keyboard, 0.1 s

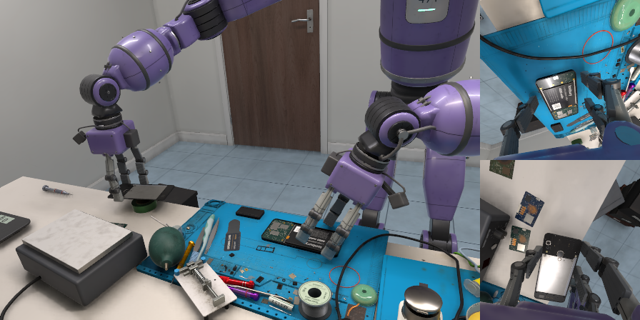R -333 407 795, 0 100 0, 24 0 97, 70. L 122 435 581, -43 90 10, -46 -12 -88, 90. Camera 464, -4 42 91, 99 10 0

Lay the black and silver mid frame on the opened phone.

R> d5 r2 s3 k1 j1 x5 L> w1
